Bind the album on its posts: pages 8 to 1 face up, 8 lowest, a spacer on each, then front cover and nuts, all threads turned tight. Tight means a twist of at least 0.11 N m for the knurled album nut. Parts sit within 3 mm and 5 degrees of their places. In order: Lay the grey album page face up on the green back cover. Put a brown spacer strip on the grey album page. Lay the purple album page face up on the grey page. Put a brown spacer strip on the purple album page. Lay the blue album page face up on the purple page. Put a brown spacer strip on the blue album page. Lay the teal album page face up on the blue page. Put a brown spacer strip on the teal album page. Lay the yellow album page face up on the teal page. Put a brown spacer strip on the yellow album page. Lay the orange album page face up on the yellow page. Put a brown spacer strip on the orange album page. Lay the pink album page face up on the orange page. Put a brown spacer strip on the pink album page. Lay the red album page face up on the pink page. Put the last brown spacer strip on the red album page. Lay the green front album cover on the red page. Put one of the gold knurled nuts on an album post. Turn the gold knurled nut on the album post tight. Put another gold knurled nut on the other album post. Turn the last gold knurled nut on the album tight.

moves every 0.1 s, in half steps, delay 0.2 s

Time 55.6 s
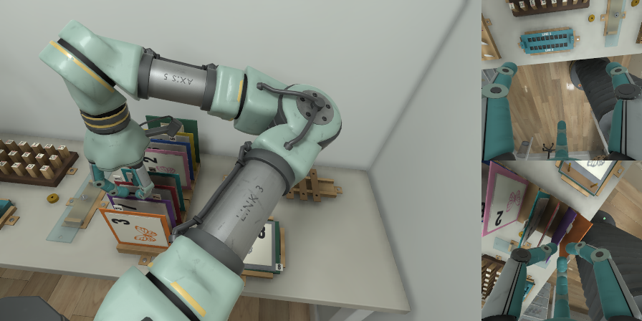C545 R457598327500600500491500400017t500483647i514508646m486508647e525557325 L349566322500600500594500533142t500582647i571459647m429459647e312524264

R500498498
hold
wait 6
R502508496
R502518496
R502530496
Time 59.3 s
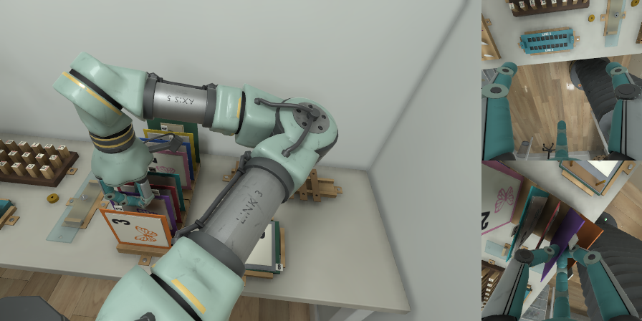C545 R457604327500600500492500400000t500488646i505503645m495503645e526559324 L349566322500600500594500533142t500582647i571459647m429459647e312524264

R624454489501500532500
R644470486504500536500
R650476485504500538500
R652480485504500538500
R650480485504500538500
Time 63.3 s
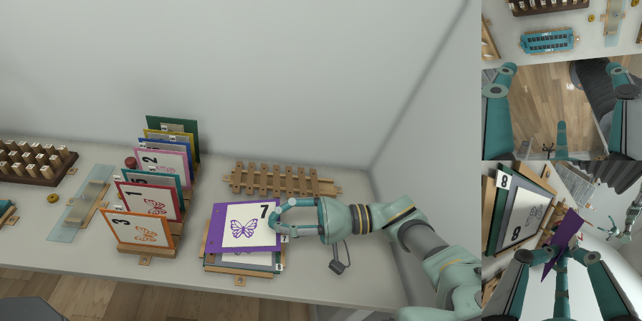C545 R526621326404526508474403502000t500488646i505503645m495503645e566572262 L349566322500600500594500533142t500582647i571459647m429459647e312523264

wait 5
R498496498
hold
hold
R496496496500502500500
R494498494
R494504492500504500500
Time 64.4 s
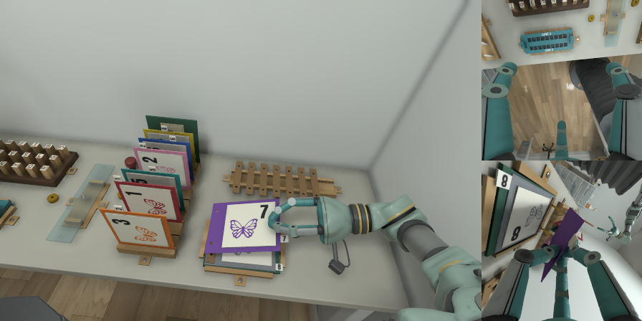C545 R525621327404526508474403502000t500488646i505503645m495503645e566572262 L349566322500600500594500533142t500582647i571459647m429459647e311523264

R496508492
R498512494
R500514496
R500518498
R500522498
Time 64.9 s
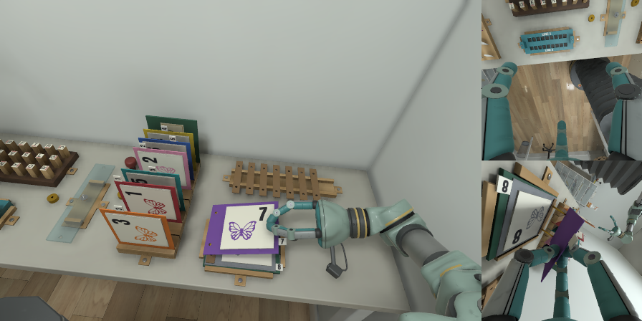C545 R525624326404526510474403503000t500488646i505503645m495503645e566572261 L349566321500600500594500533142t500582647i571459647m429459647e311523264

R498530498
R498534498500500498500
R498534498
R500530496
R500518498500500498500
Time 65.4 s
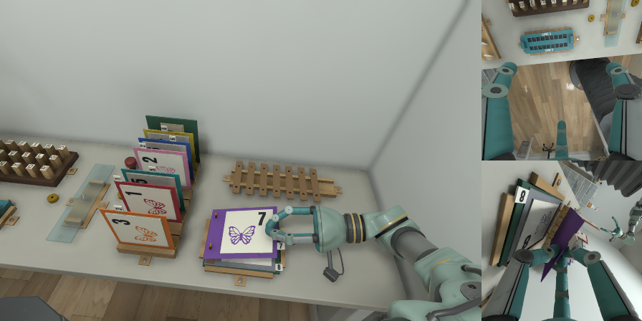C545 R525630326404526510474403503000t500488646i505503645m495503645e566573265 L349566322500600500594500533142t500582647i571459647m429459647e311523264

R500508498
hold
hold
hold
Rt500494498i503502501m496502502
Rt500490497
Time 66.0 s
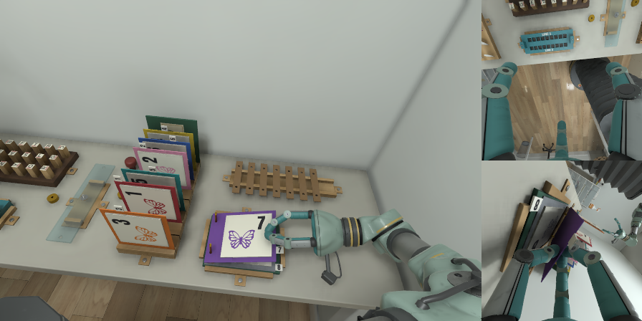C545 R525632326404527510473404503000t500488646i505503645m495503645e565573267 L349566321500600500594500533142t500582647i571459647m429459647e311523264

Rt500490497
Rt500489497
Rt500485501
Rt500489503
Rt500495503
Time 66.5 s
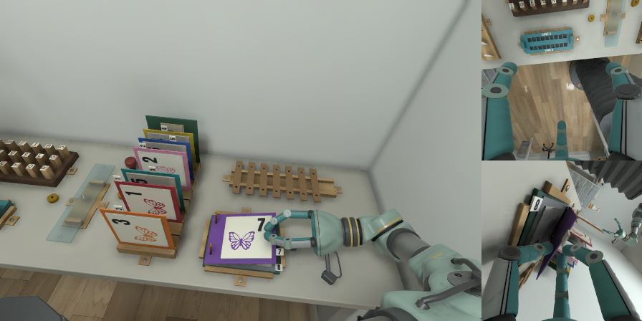C545 R525632326404527510473404503016t500472642i508505646m492505647e565573267 L349566322500600500594500533142t500582647i571459647m429459647e311523264

hold
Rt500501501
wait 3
R508498496500500492500
R518498495499500484500
R532498495499500470500
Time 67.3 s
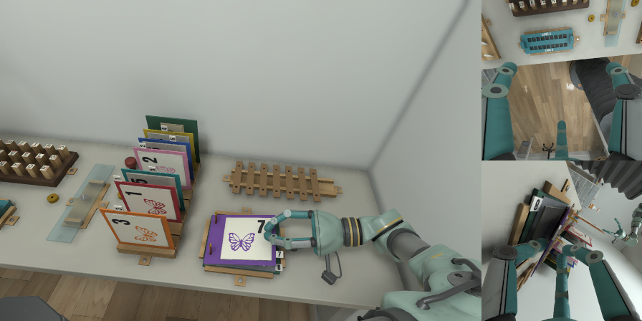C545 R525632326404527510473404503019t500466646i508505646m492505647e565573267 L349566322500600500594500533142t500582647i571459647m429459647e311523264

R540496496496500460500
R532482507496500452500
R519466517496500448500
R505454528498500446500t500499500
R504452538498500446500t500498501
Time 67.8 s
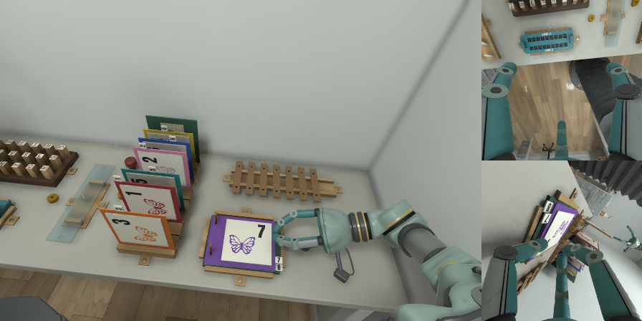C545 R531632326414551508450414505019t500466646i508505646m492505647e566570260 L349566321500600500594500533142t500582647i571459647m429459647e311523264

R512462552498500446500
R525474565498500448500
R537488578496500448500
R546498590496500448500
R552504596496500448500
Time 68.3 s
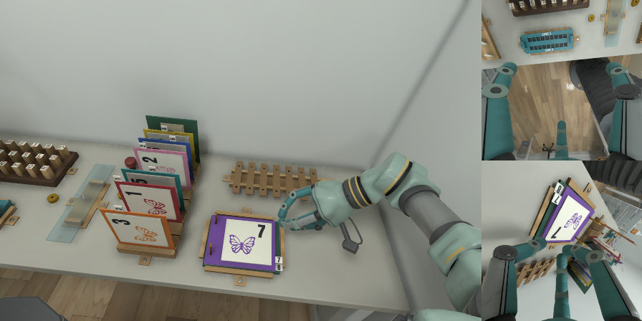C545 R534626335435576507425435506021t500464647i508505646m492505647e566565264 L349566321500600500594500533142t500582647i571459647m429459647e312523264

R554508598496500446500
R556508598496500446500
R556508596496500446500
R556508598496500446500
R554510596496500448500
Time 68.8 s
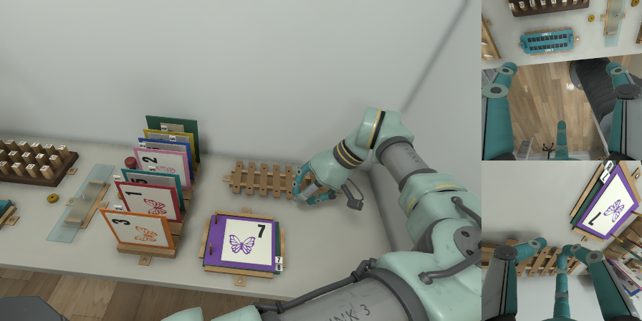C545 R546629354465594503407465508021t500464647i508505646m492505647e560567284 L349566322500600500594500533142t500582647i571459647m429459647e311523264

R548516586496500452500
R539524570498500460500
R526526545499500472500
R515522521
hold
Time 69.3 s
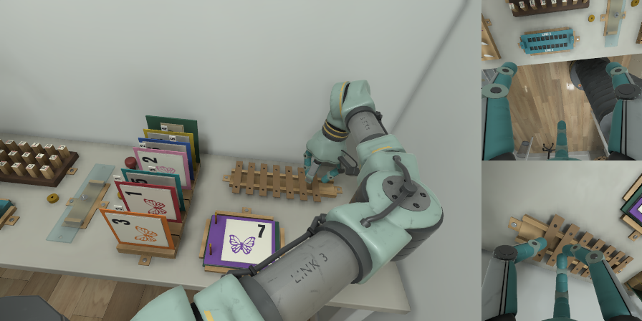C545 R557633371495600500401495509021t500464647i508505646m492505647e550571301 L349566322500600500594500533142t500582647i571459647m429459647e311523264

hold
R498500498
R498498498
hold
hold
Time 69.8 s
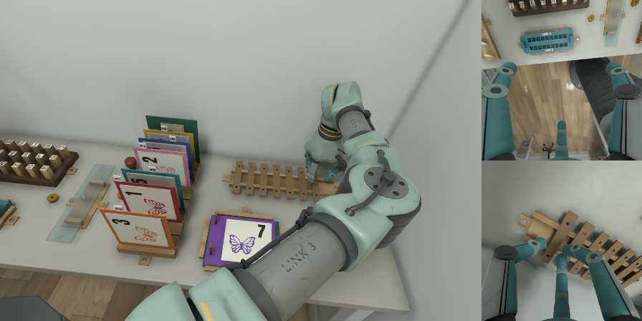C545 R558635373500600500400500509021t500464647i508505646m492505647e549572303 L349566321500600500594500533142t500582647i571459647m429459647e311523264

hold
R498504496
R498512496500498500500
R498520496
R498524498
R500524498
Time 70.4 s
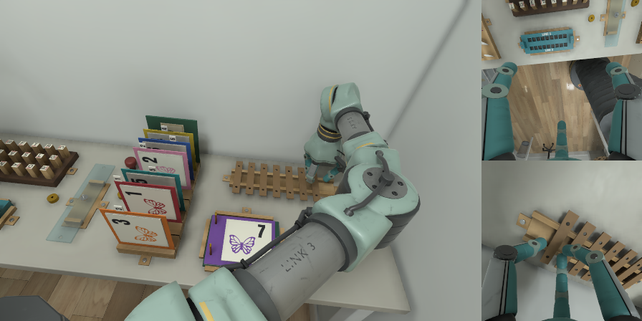C545 R558638373500600500400500508021t500464647i508505646m492505647e549572303 L349566322500600500594500533142t500582647i571459647m429459647e311523264

R500524498
R500520496
R498514496
R498508496
hold
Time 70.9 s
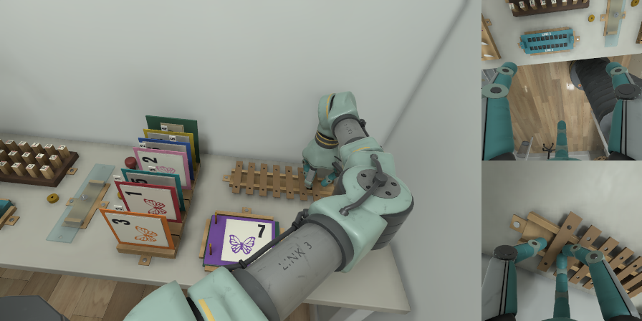C545 R558642373500600500400500508021t500464647i508505646m492505647e549574303 L349566322500600500594500533142t500582647i571459647m429459647e311523264

hold
hold
Rt500505500i497498500m504498500
Ri496498500m505497500
Rt500506500i496497500
Rt500506500
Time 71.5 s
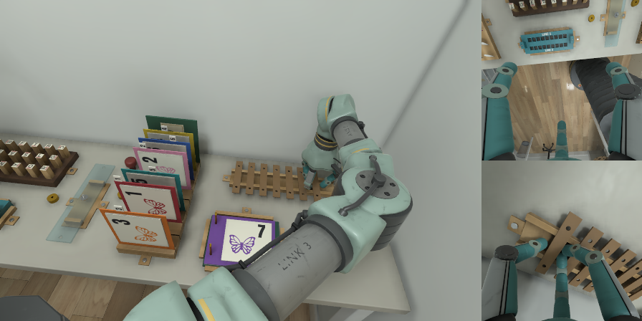C545 R558643373500600500400500508016t500468647i507504647m493504647e549574303 L349566322500600500594500533142t500582647i571459647m429459647e311523264

R500490498t500502499i496498498m505498497
R498484496t500505498i492496495m509495495
R492466490t500507497i490495493m511494493
R479448483
R461432470t500507498
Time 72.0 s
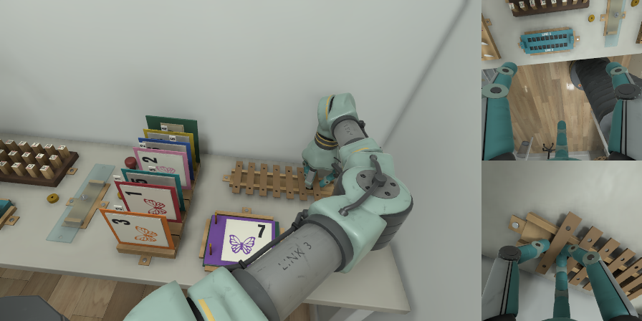C545 R558641373500600500400500508013t500470647i506503647m494503647e549574303 L349566322500600500594500533142t500582647i571459647m429459647e311523264

R438424457i490495495
R415438438
R397458424
R384480417
R378492413
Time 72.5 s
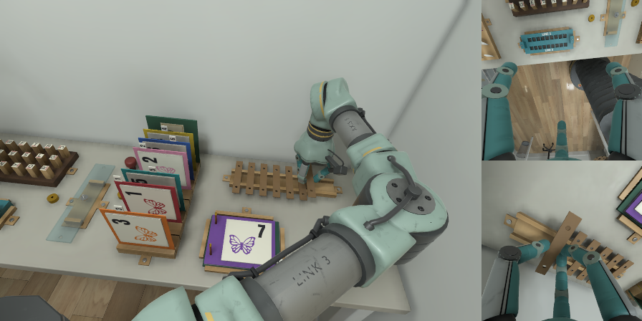C545 R546630365500600500400500508012t500471646i506503647m495503647e555569294 L349566321500600500594500533142t500582647i571459647m429459647e311523264

R376498411
R376500409
R376500409
R376500409
R376500411
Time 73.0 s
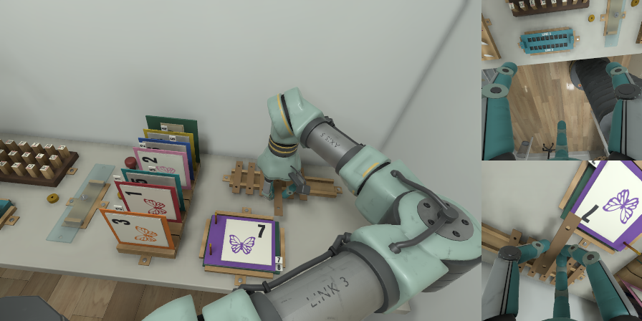C545 R523629349501600500400501508012t500471646i506503647m495503647e558568287 L349566322500600500594500533142t500582647i571459647m429459647e311523264

R378500411
R388502419
R405506430
R432506451
R457506468
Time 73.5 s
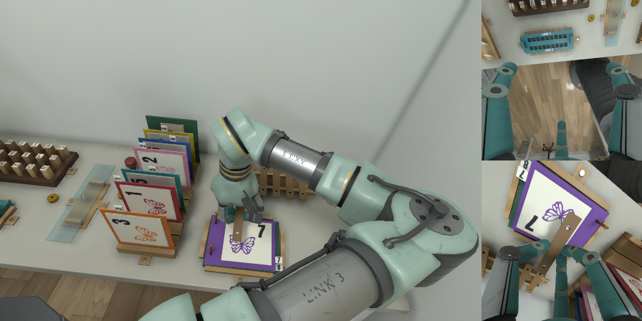C545 R500630333501600500400501508012t500471646i506503647m495503647e557569291 L349566322500600500594500533142t500582647i571459647m429459647e312523264

R477504483
hold
hold
hold
hold
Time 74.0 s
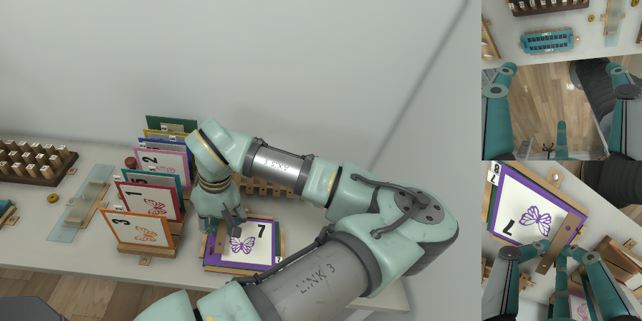C545 R494631329500600500400500508012t500471646i506503647m495503647e555571294 L349566322500600500594500533142t500582647i571459647m429459647e312523264

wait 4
R492496498
R484496499
R474496499
R470498499500502500500
R474502499
R484506499
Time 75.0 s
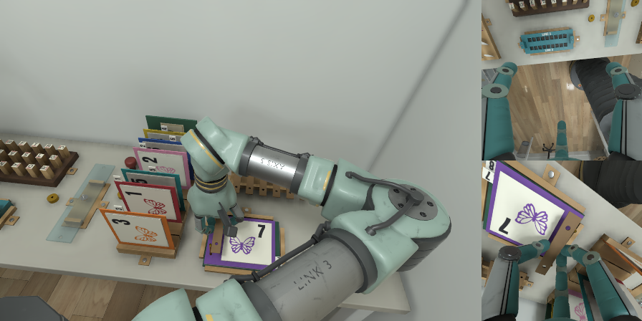C545 R492631329500600500400500508012t500471646i506503647m495503647e554572296 L349566322500600500594500533142t500582647i571459647m429459647e312523264

R492508498
R496510498
R498512498
R498516498
R500526498
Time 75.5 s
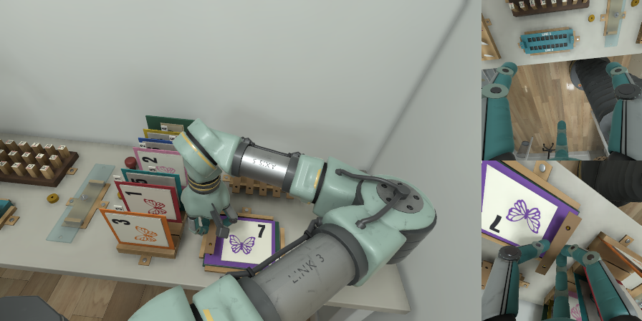C545 R489634330500600500400500509012t500471646i506503647m495503647e552573298 L349566321500600500594500533142t500582647i571459647m429459647e312523264

R500532498
R500534498
R498530498502500500500
R498520498
hold
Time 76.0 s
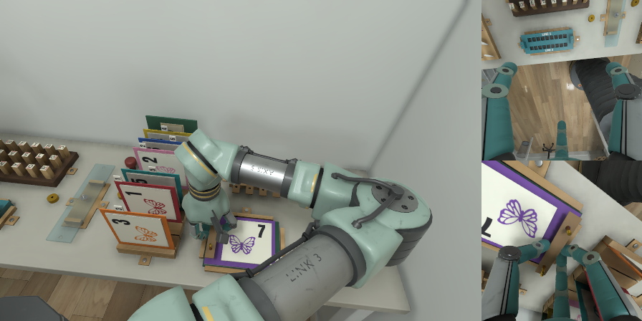C545 R490639330500600500400500509012t500471646i506503647m495503647e552574298 L349566322500600500594500533142t500582647i571459647m429459647e312523264

R500502496
hold
hold
R500498498i490495494
Rt500496500i502502500m498502500
hold
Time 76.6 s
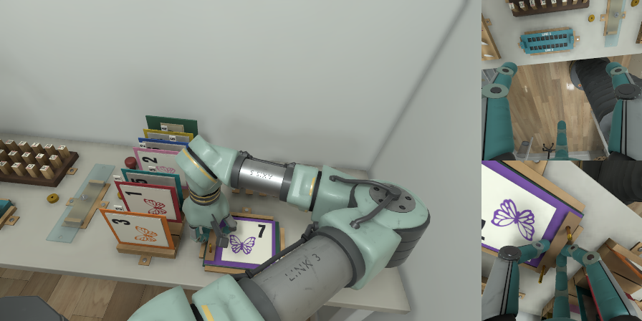C545 R490641330500600500400500509012t500471646i506503647m495503647e552575298 L349566322500600500594500533142t500582647i571459647m429459647e312523264

Rt500496500
Rt500497500i502502500m498501500
Rt500499500m498501500
Rt500501500m498501500
Ri501501500m498501500
hold
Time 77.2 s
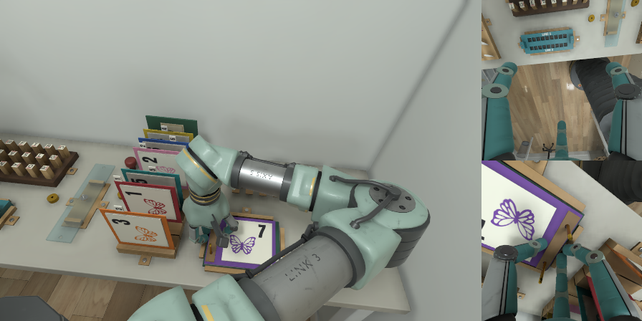C545 R490641330500600500400500509021t500467646i510506647m490505647e552575298 L349566322500600500594500533142t500582647i571459647m429459647e312523264

Rt500499500
Rt500498500
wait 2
R498478498500498500500t500504500i505502499m496503499
R500456498500494500500t500512500
R500422502500486500500i504502500m496502500
R500400506500478500500t500512500
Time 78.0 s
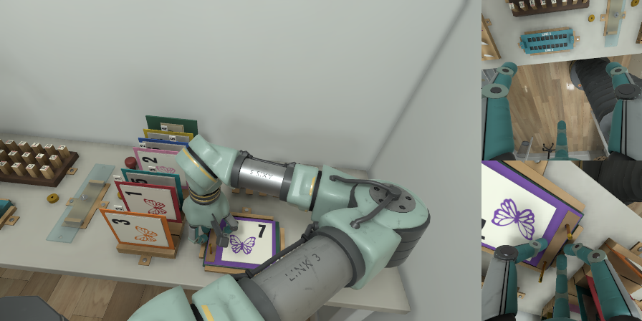C545 R489639330500600500400500508023t500470647i513507646m488507646e552574298 L349566322500600500594500533142t500582647i571459647m429459647e312523264

R503394516500466500500t500502499i496498498m503498498
R503400526500456500500t500508496i486493493m513492493e489470517 Le504502504
R505410534500450500500t500501500i499500500m501500500
R506414538500448500500t500508498i494497497m506497497
R506416540500448500500t500512496i489494493m511494493
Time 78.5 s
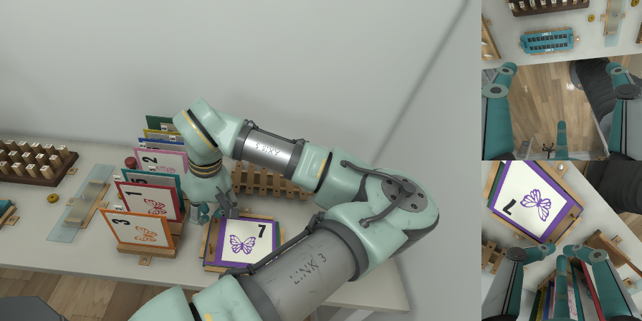C545 R490621333500600500401500486007t500483644i507504643m493504643e552569299 L349566322500600500594500533142t500582647i571459647m429459647e312523264

R506416540500448498500t500499501i505503502m495503502
R506416540500446498500t500495503i509506504m492506504
R504420540500446498500i508506504
R496428540500446500500
R486438543502446500500t500500501m498501501
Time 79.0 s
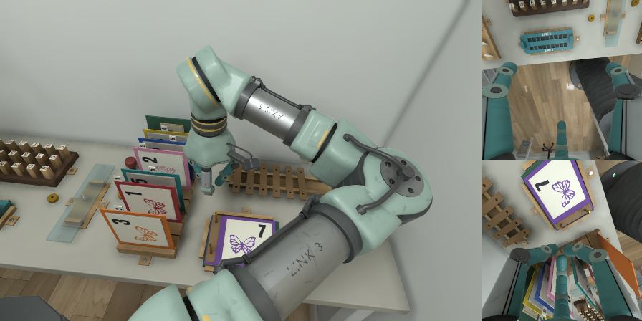C545 R492604343500600500414500449016t500483646i514508646m487508646e548564304 L349566322500600500594500533142t500582647i571459647m429459647e312523264

R470454543502446500500
R456470546502446500500
R442484549500448498500
R434492551500448500500
R430496551500448500500
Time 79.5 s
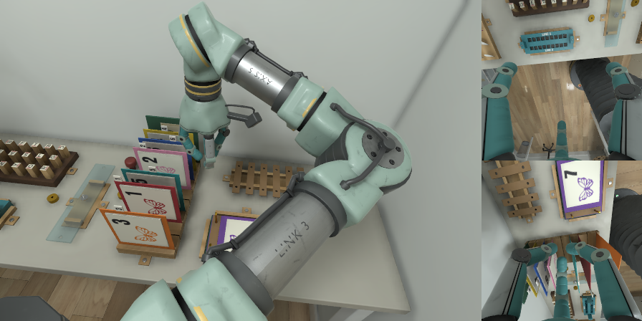C545 R486597351500600500435500424017t500483647i514508646m486508647e541559312 L349566322500600500594500533142t500582647i571459647m429459647e312523264

R430498551502446500500
R430500549502446500500
R430500549502446500500
R428500549502448500500
R430500549502450500500
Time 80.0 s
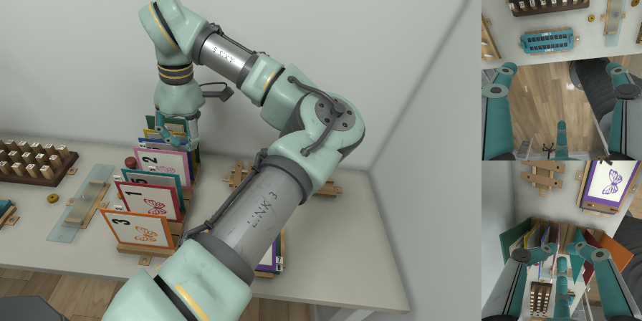C545 R473597362500600500466500406017t500483647i514508646m486508647e529556322 L349566322500600500594500533142t500582647i571459647m429459647e312523264

R444502538502460500500
R461506526500472500500
R480504511500484500500
hold
hold
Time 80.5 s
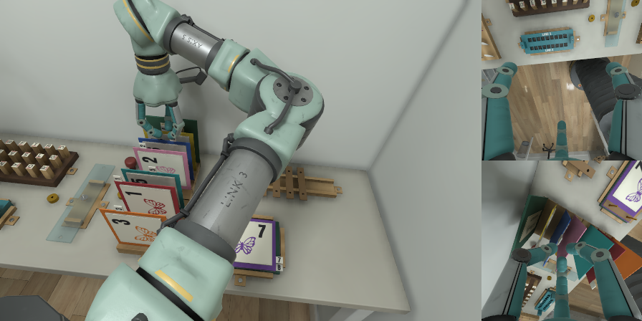C545 R463598369500600500491500400017t500483647i514508646m486508647e519554328 L349566322500600500594500533142t500582647i571459647m429459647e312523264

R500498498
hold
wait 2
R500506498
R500516498
R500530498
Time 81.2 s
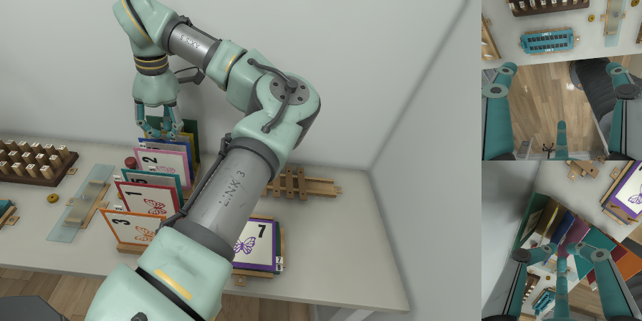C545 R463599370500600500492500400017t500483647i514508646m486508647e518554328 L349566322500600500594500533142t500582647i571459647m429459647e312523264

R498540498
R498544496
R500542496
R500534496
R500526498
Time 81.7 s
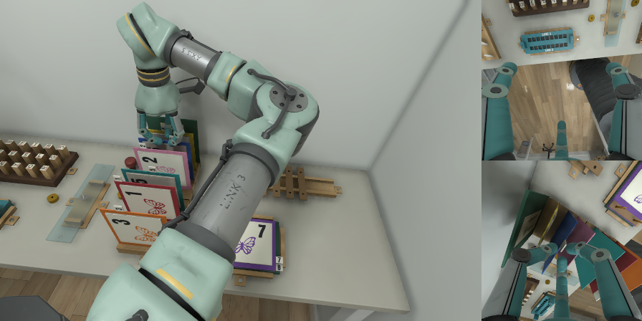C545 R463606370500600500492500400017t500483647i514508646m486508647e519559329 L349566322500600500594500533142t500582647i571459647m429459647e312523264

hold
hold
hold
hold
Rt500505500i497498500m504498500
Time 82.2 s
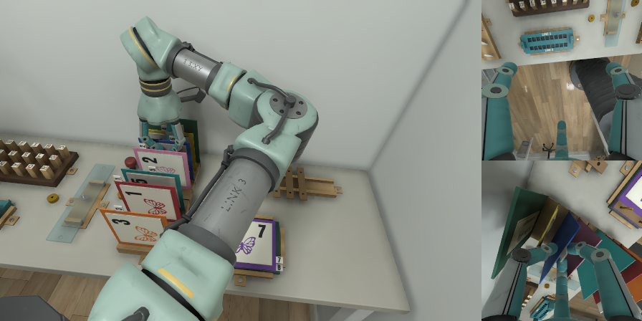C545 R463610370500600500492500400017t500483647i514508646m486508647e519561329 L349566322500600500594500533142t500582647i571459647m429459647e312523264

Ri496498500m504497500
Rt500506500i496498500m505497500
Rt500502500i496497500m505497500
Rt500500499i496497500m501500500
Ri495497500
Ri495496499m499500499
